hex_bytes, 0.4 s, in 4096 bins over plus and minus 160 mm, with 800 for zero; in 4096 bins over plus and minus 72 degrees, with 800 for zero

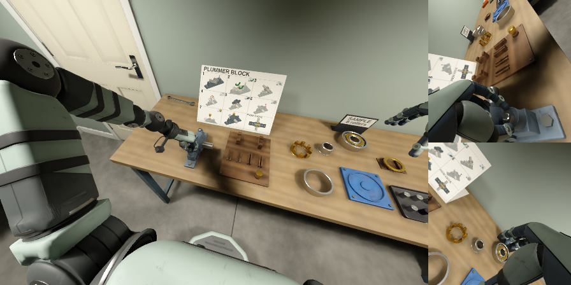R 442 254 220, 0 100 0, 25 0 97, 81, tips 13 -10 103, 18 89 104, 3 90 105, -11 90 102. L -106 511 364, 1 100 -1, -97 0 -24, 7, tips 8 -25 103, 19 -53 104, 5 -37 54, -8 -35 48. Base. Head 14 52. Camera 597, 0 79 62, 100 0 0

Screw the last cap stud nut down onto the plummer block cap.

8037F97FD8008008000008008008008008008008008008008008008008047F980B801801322E6580980C8007E780F800800800818800800800800800800800800
